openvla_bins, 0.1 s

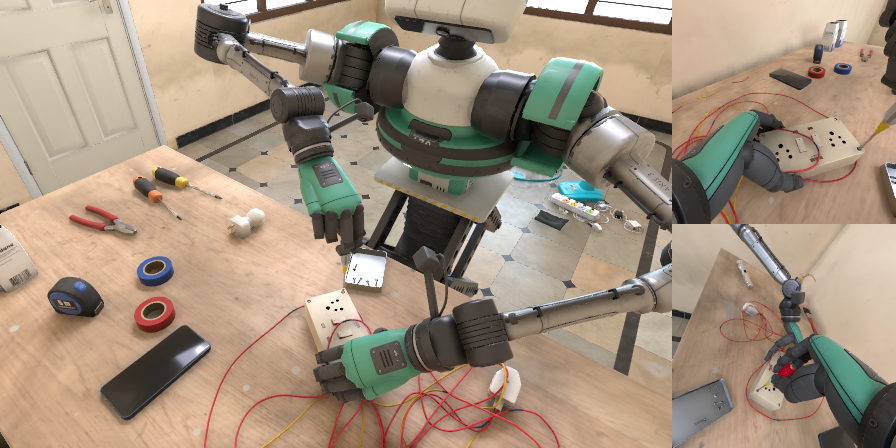R 14 31 623, 7 83 55, 42 48 -77, 0, tips 22 40 123, 25 57 126, 4 50 122, -10 41 57, -19 34 62. L 20 196 609, -24 32 92, 92 -22 32, 70, tips 15 -4 125, 22 -88 126, 4 -89 125, -12 -90 121, -28 -85 109. Camera 562, 1 -78 -63

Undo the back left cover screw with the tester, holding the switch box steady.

128 128 128 129 104 108 0 128 128 128 128 128 128 128 128 128 128 128 128 128 128 128 128 128 128 128 128 128 146 128 128 128 128 128 128 128 128 128 128 128 128 128 128 128
